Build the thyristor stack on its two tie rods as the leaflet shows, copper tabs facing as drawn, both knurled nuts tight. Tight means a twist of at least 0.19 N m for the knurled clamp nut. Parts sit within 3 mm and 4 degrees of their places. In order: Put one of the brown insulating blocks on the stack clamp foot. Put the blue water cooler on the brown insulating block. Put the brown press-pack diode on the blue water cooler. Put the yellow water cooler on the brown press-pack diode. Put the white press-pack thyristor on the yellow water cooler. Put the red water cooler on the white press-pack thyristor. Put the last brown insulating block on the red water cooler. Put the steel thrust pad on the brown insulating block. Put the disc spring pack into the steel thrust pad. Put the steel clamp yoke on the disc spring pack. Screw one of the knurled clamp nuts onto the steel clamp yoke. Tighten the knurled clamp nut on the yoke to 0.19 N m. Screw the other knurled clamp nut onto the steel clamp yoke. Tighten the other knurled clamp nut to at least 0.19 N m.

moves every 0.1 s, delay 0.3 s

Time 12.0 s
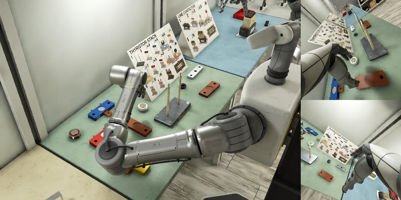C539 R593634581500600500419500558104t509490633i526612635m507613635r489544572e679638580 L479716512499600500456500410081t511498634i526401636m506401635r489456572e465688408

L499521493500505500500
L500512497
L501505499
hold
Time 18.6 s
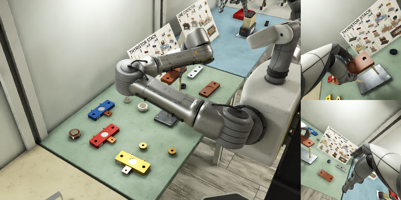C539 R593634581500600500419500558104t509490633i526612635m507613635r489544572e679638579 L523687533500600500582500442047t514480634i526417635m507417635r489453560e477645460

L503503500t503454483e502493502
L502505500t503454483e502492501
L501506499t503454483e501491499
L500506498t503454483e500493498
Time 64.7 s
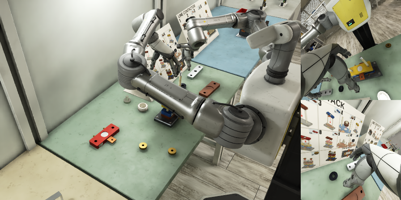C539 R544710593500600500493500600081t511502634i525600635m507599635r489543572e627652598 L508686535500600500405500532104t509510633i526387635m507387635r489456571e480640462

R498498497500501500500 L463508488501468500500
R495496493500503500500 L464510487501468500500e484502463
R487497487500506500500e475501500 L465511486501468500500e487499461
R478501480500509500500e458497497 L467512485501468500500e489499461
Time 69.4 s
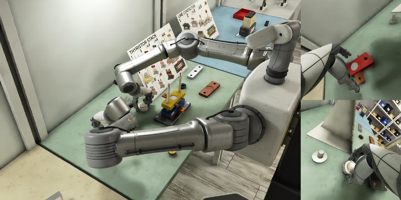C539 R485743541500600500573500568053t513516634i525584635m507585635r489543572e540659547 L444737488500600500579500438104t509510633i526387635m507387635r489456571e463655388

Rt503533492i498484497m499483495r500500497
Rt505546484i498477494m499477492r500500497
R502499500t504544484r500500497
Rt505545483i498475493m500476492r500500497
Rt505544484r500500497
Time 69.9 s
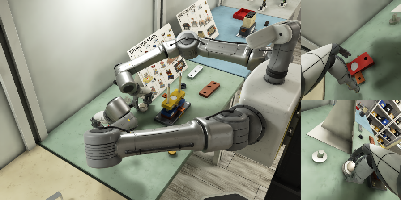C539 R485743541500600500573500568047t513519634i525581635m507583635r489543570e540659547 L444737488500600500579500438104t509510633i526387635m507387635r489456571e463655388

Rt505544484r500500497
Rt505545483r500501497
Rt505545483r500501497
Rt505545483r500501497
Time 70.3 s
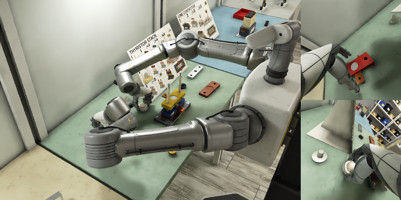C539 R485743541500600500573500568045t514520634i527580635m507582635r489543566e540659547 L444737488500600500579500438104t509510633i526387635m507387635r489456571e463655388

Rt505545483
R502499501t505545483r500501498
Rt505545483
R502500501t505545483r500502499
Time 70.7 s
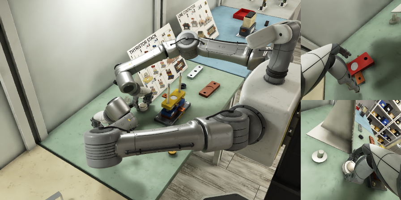C539 R485743541500600500573500568045t514520634i527580635m508582635r489544562e540659547 L444737488500600500579500438104t509510633i526387635m507387635r489456571e463655388

Rt505545483
Rt505545483
Rt505545483
R502496501t505545483
R502491501t505545483
R503481500500501500500t506545483i496476493
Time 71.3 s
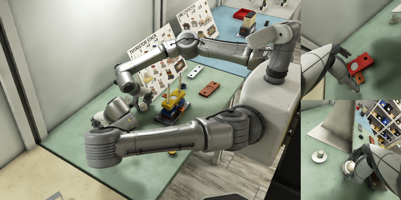C539 R485743542500600500573500568045t514520634i527580635m508582635r489547560e540659547 L444737488500600500579500438104t509510633i526387635m507387635r489456571e463655388

R505469498500503500500t506545483
R510459497500508500500t506545483e505474505
R517455497500515500500t506545483e506467505
R522453497500521500500t506545483e508460504
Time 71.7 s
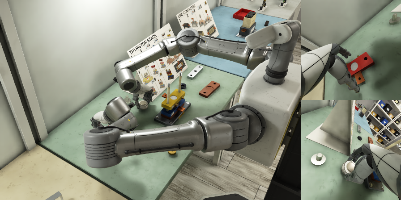C539 R485738542500600500574500567045t514520634i527580635m508582635r489547560e541656548 L444737488500600500579500438104t509510633i526387635m507387635r489456571e463655388

R525453496499524500500t506545483e510460505
R526455495499525499500t506545483e513464506
R527457495499526499500t506545483e516471510
R528458495499527499500t506545483e518478515
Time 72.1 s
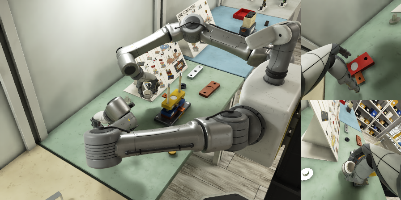C539 R492719540499600501588500547045t514520634i527580635m507582635r489547560e544641551 L444737488500600500579500438104t509510633i526387635m507387635r489456571e463655388

R529460495499528499500t506545483e522482519
R529462495499528499500t506545483e525482520
R530463494499529499500t506545483
R530467494499529499500t506545483
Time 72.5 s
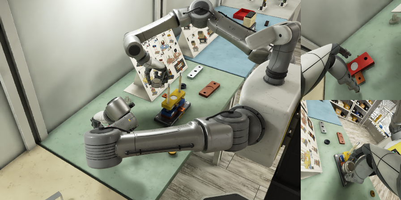C539 R504701538499600501600501510045t514520634i527580635m507582635r489547560e552626557 L444737488500600500579500438104t509510633i526387635m507387635r489456571e463655388

R529472495499528499500t506545483
R526480495499525499500t506545483
R520491496499519500500t506545483
R513506498499513500500t506545483
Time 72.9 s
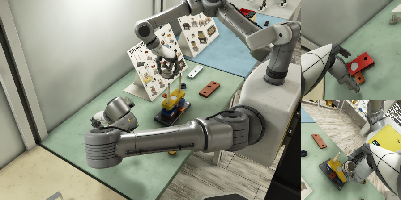C539 R516686535500600501594501467045t514520634i527580635m507582635r489547560e565617566 L444737488500600500579500438104t509510633i526387635m507387635r489456571e463655388

R507522499t506545483
R503536500499502499500t506545483
R502547500t506545483
R502549500t506545483
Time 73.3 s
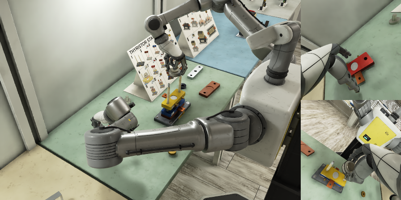C539 R523686534500600501583501445045t514520634i527580635m507582635r489547560e576614573 L445737488500600500579500438104t509510633i526387635m507387635r489456571e463655388

R502543500500500501500t507545483
R502532499t507545483
R502520499t507545483
R502510500t507545483
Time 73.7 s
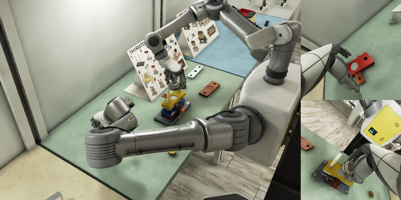C539 R523706534501600500583499444045t514520634i527580635m507582635r489547560e572625576 L444737488500600500579500438104t509510633i526387635m507387635r489456571e463655388

R501503500t507545483
Rt507545483
Rt507545483m499477493
Rt507545483
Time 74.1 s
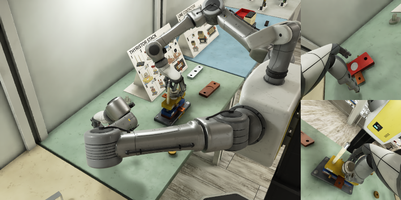C539 R524715534500600500583500444045t514520634i527580635m507582635r489547560e570631577 L444737488500600500579500438104t509510633i526387635m507387635r489456571e463655388

R502499500t507545483
R503501501t507545482i496475493
R504504501t507545482
R503506500t507545483
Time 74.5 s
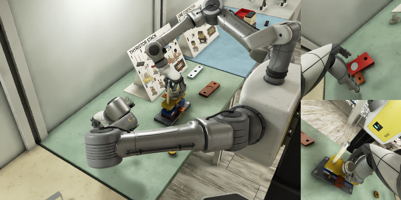C539 R523715533500600500583500444045t514520634i527580635m508582635r489547560e570631577 L444737488500600500579500438104t509510633i526387635m507387635r489456571e463655388

R502506500t507545483m499476492
R501506500t507545483
R501505500t507545483
Rt507545483
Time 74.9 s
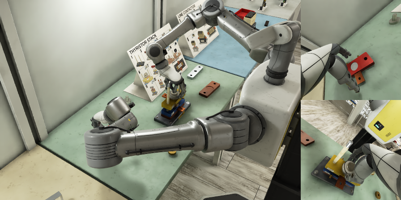C539 R524717534500600500583500444045t514520634i526580635m507582635r489547560e570632577 L444737488500600500579500438104t509510633i526387635m507387635r489456571e463655388

Rt507545483
Rt507545482
Rt507545482
Rt503524495i498487498m499488497 L502500500t501496501i500504501m500505501
Rt500500501i500499500m500499500 L503504500t500493502m500504501
R501499500t500499500i500501500m500501500 L504509500t500482503i500508502m500509501r500500497
L503515500t500499500i500501500m500501500r500501500
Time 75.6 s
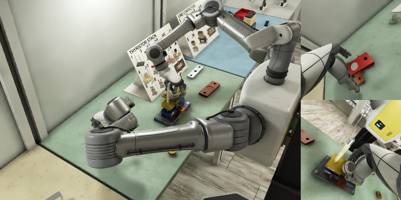C539 R524719534500600500583500444045t514520634i526580635m507582635r489547560e570633577 L444737488500600500579500438104t509510633i526387635m507387635r489456571e463655388

R501497500t500501499i500501500m500501500 L502515500t499494501i500503501m500503500r500500499
R501491500t500500499i500501500m500501500 L502512500t499509498i500498499m500498499r500500502
R502479500t499496500i500505500m500504500 L502506500
R502466500t499492500i499509500m500508500r500498505 Lt499506498r500500501
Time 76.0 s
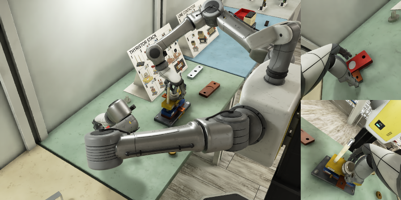C539 R524718534500600500583500444050t513517634i527582635m507584636r489547560e570633577 L445742488500600500579500438087t511497636i526394636m507394636r489456570e463658388

R502459500t499491500i499511500m500510500r500497507 Lt500502499m500498500
R501458500t499494500r500497507e506478495
R501464500i500502500m500503500r500499506
R501475500i500499500m500499500r500500504
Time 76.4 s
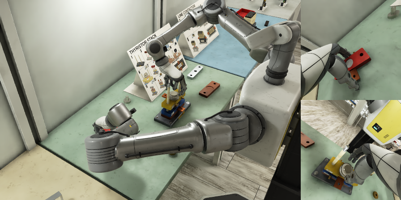C539 R524710534500600500583500444057t513514634i527587635m507588636r489546561e572628577 L446745488500600500579500438097t509506634i526392636m507393635r489457572e463661389

R501487500t500501500
hold
R501499500r500500501
hold
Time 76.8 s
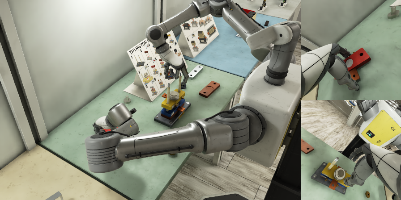C539 R524695534500600500583500444070t512508634i526594635m507595636r489543570e575620576 L446745488500600500579500438098t509506633i526392635m507392635r489457572e463661389

Lm500500501
hold
hold
L501500499
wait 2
Lt500497500i500502500m499501500
Lt501494500i500505500m500504499
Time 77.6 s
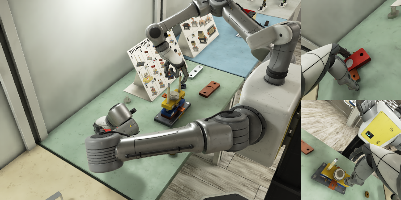C539 R524694534500600500583500444068t512509634i526593635m507593636r489544571e575620575 L446745488500600500579500438098t509506633i526392635m507391636r489457572e463661389

hold
L501500500t501495500i500504500m500505500
L501500500t501494500i500504500m500506500
Lt500498500i500505500
Li500499500m500506500
Li500499500m500506500
hold
Lt501490501i500505501m500504501
Lt502471499i499514501m500513500r500500497
Lt503453494i499523500m499522498
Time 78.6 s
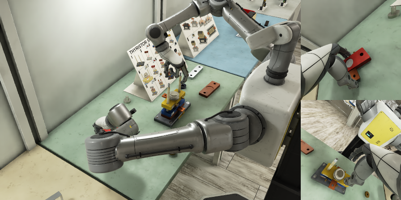C539 R524694534500600500583500444068t512509634i526593635m507593636r489544571e575620575 L445745488500600500579500438086t510500633i526397635m507398634r489457572e463661389

Lt504449491i498526500m499526497r500500497
Lt504449490i498526499m499527496r500500497
Lt504450490i498526499r500500497
Lt504450490r500500497
Lt504450490r500499497
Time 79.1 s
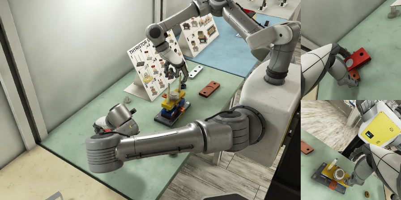C539 R524694534500600500583500444068t512509634i526593635m507593636r489544571e575620575 L446745488500600500579500438081t511497634i526399636m507399635r489457568e463661389

R501498500t500498500i500501500m500501500 L501499500t504450490r500499497
R502494500t499495500i500505500m500505500 L501494500t504450490r500499497
R503488502t499493500i500507500m500506500 L502486500t504450490r500499497
R508482506500501500500t499495500 L504472502t504450490e500481501
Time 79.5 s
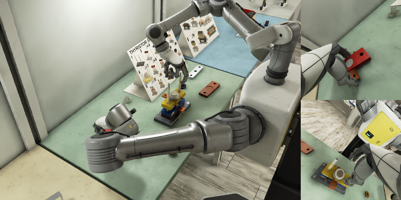C539 R524694534500600500583500444068t512509634i526593635m507593636r489544571e575620575 L446745488500600500579500438081t511496634i526399636m507399635r489456564e463661389

R515480511500502500500 L508460504t503450490r500499498e500473502
R525489520500503500500 L518450509t503450490r500499499e501472507
R533502527500503500500 L528447514500499501500t503450490e501472513
R539514534500502500500 L536449519t503450490
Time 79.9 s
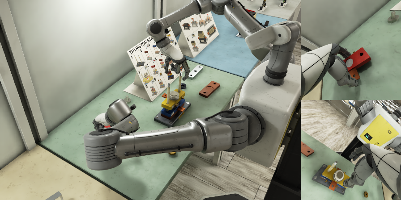C539 R526688535500600500582500443080t511503634i526600635m507599636r489544571e578617576 L446738488501600500579500438081t511496634i526399636m507399635r489455561e463657388

R541522536500502500500e537509520 L540451522499499500500t503450490
R541528535500502499500e536512518 L544456523t503450490
R541531534500502499500e534514516 L547458524t503450490
R539534533 L548461525500499500500t503450490
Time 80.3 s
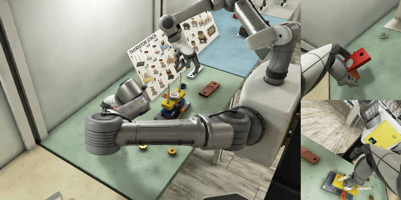C539 R540691548499600500580501440081t511503634i526600635m507599636r489544571e593617583 L459717494500600500579500439081t511497634i526399636m507399635r489454560e463645392

R538535533501501500500 L549463526t503450490
R537536532501501500500 L551466526500499500500t503450490e509475547
R537537530500501499500 L552467526t503450490e513473548
R535538529500501499500 L552469526t503450490e518474551
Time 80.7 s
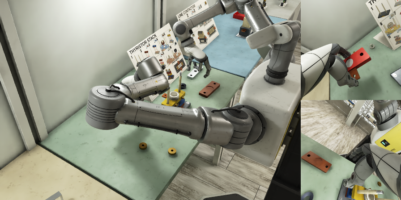C539 R557705563500600500579500438081t511503634i526600635m507599636r489544571e609623591 L478700505500600500580500441081t511497634i526399636m507399635r489454560e464634406

R532536527501501500500 L552472526500499500500t503450490e521476551
R525532521 L553474527t503450490e525477552
R518527514 L552478526500499500500t503450490e527480549
R509519506 L546485522t503450490e526487544
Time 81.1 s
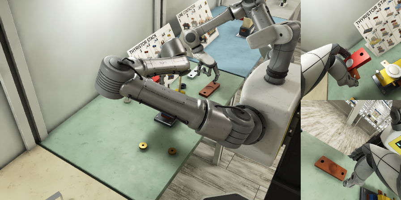C539 R573722577500600499577499437081t511503634i526600635m507599636r489544571e622630594 L501687517500600500581500442081t511497634i526399636m507399635r489454560e469622426

R503512500 L539494518t503450490e523493537
R500506498 L526505511t503450490
L514514505t502450490
L505516501t502450490
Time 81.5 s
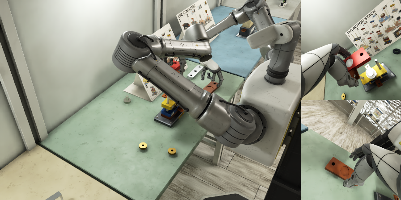C539 R579734583500600500577500437081t511503634i526600635m507599636r489544571e626636596 L522680528500600500582500443081t511497634i526399636m507399635r489454560e481614447

L502513499t502450490
L501506498t502450490
Lt502450490
Lt502450490
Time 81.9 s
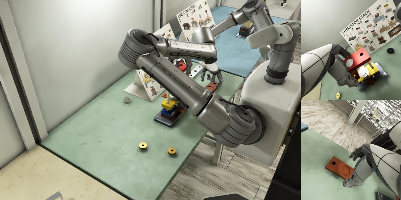C539 R579735583500600500577500437081t511503634i526600635m507599636r489544571e625637596 L528686531500600500582500443081t511497634i526399636m507399635r489454560e485616456

Lt502450490
Lt502450490
Lt502450490
R499498498 L499498498t502450490
R499498497 L499498497t502450490
Lt502450490
L500497498500499501500t502450490
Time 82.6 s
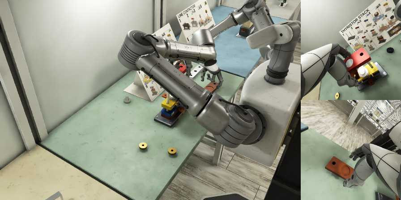C539 R579735583500600500577500437081t511503634i526600635m507599636r489544571e625636596 L528687531500600500582500443081t511497634i526399636m507399635r489454560e484617457

Lt502450490
Lt502450490
L501499499t502450490
R500499498 L502501499t502450490
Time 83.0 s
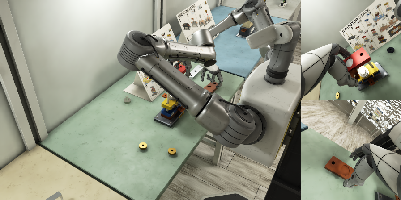C539 R579735583500600500577500437081t511503634i526600635m507599636r489544571e625636596 L527687531500600500582500443081t511497634i526399636m507399635r489454560e484617457

L502503499t502450490
L501505499t502450490
L500506499t501450490
L500507498t501450490
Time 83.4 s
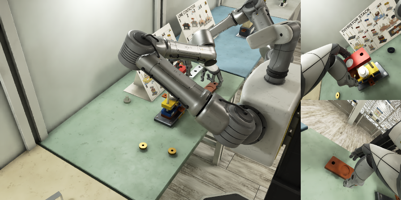C539 R579735583500600500577500437081t511503634i526600635m507599636r489544571e625636596 L528688531500600499582500443081t511497634i526399636m507399635r489454560e485617457

L501505498t501450490
Lt501450490
Lt501450490
Lt501450490
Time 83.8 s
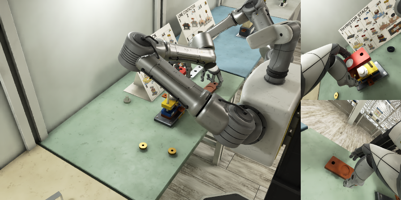C539 R579735583500600500577500437081t511503634i526600635m507599636r489544571e625636596 L528691531500600499582500443081t511497634i526399636m507399635r489454560e484619459

L500498498t501450490
L500500498t501450490
L500505499t501450490
L500512499t501450490
L501521498t501450490
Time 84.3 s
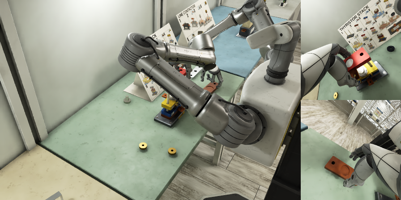C539 R579735583500600500577500437081t511503634i526600635m507599636r489544571e625636596 L528692531500600499582500443081t511497634i526399636m507399635r489454560e484620459

L501528498t501450490e497520508
L500532498t501450490e498522509
L500530498501500500500t501450490e499520508
L500522498t501450490
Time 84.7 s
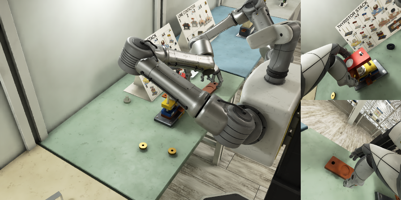C539 R579735583500600500577500437081t511503634i526600635m507599636r489544571e625636596 L528700531500600499582500443081t511497634i526399635m507399635r489454560e483624461

L501513498t501450490i499526499
L501506499t501450490
L500502499t501450490
Lt501450490m500526497
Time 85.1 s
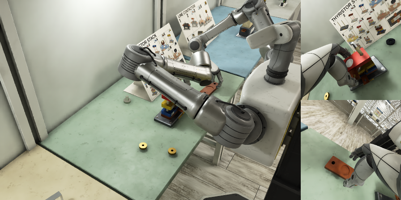C539 R579735583500600500577500437081t511503634i526600635m507599636r489544571e625636596 L528712531500600500582500443081t511497634i526399635m507399635r489454560e483633464

Lt501449490
Lt501450490
Lt501450490
R501501499t501504500i500497500m500497500 L501500498t499471498i499514501m499515499
R501505499t501506500i500495500m500495500 L501499498t500497500i500501500m500501500
R501511500 Lt500501500i500499500m500499500
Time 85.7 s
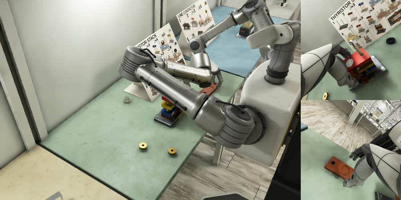C539 R579735582500600500577500437081t511503634i526600635m507599636r489544571e625636596 L528714531500600500583500444081t511497634i527400635m508399635r489454560e483634464

R502517500t501505500i500495500m500495500
R502519499t501505500i500495500m500495500 L500496499t500501500i500500501
R500515498t501505500i500495500m500495500 L500492499m500499500
R500508498t501505500i500495500m500495500 L500485498t499503500i500496500m500496500
